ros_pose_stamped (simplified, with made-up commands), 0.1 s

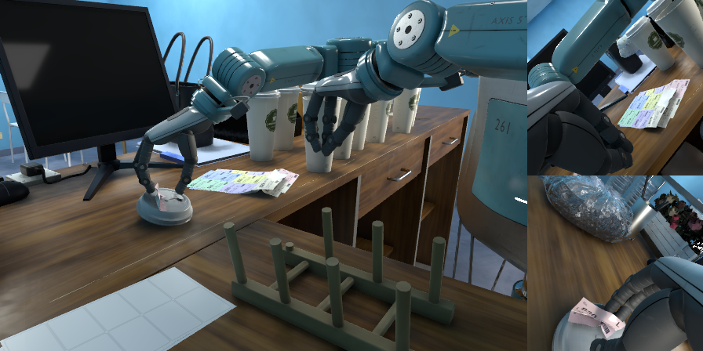R 723 -57 1021, 12 6 -99, 99 0 12, 32, tips 15 24 124, 21 70 125, 4 71 125. L 473 16 1103, 17 -30 -94, -46 82 -34, 0, tips 13 -39 125, 21 -48 125, 4 -50 125. Camera 644 595 1242, -12 -94 -30, -99 13 0
right_pose: {position: {x: 0.7234, y: -0.0571, z: 1.0212}, orientation: {x: 0.704, y: 0.707, z: 0.065, w: 0.021}}
right_gripper: {position: 0.0317}
right_thumb: {thumb_x: 0.0150, thumb_y: 0.0237, thumb_z: 0.1242}
right_index: {index_x: 0.0209, index_y: 0.0703, index_z: 0.1253}
right_middle: {middle_x: 0.0044, middle_y: 0.0706, middle_z: 0.1255}
left_pose: {position: {x: 0.4734, y: 0.0157, z: 1.1030}, orientation: {x: -0.248, y: 0.953, z: -0.168, w: 0.043}}
left_gripper: {position: 0.0000}
left_thumb: {thumb_x: 0.0134, thumb_y: -0.0388, thumb_z: 0.1246}
left_index: {index_x: 0.0210, index_y: -0.0476, index_z: 0.1246}
left_middle: {middle_x: 0.0043, middle_y: -0.0498, middle_z: 0.1249}

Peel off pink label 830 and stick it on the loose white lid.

right_pose: {position: {x: 0.7229, y: -0.0567, z: 1.0250}, orientation: {x: 0.704, y: 0.707, z: 0.065, w: 0.021}}
right_gripper: {position: 0.0319}
right_thumb: {thumb_x: 0.0148, thumb_y: 0.0237, thumb_z: 0.1241}
right_index: {index_x: 0.0210, index_y: 0.0708, index_z: 0.1256}
right_middle: {middle_x: 0.0043, middle_y: 0.0714, middle_z: 0.1256}
left_pose: {position: {x: 0.4738, y: 0.0158, z: 1.1029}, orientation: {x: -0.248, y: 0.953, z: -0.168, w: 0.043}}
left_thumb: {thumb_x: 0.0145, thumb_y: -0.0428, thumb_z: 0.1236}
left_index: {index_x: 0.0212, index_y: -0.0488, index_z: 0.1248}
left_middle: {middle_x: 0.0043, middle_y: -0.0495, middle_z: 0.1247}
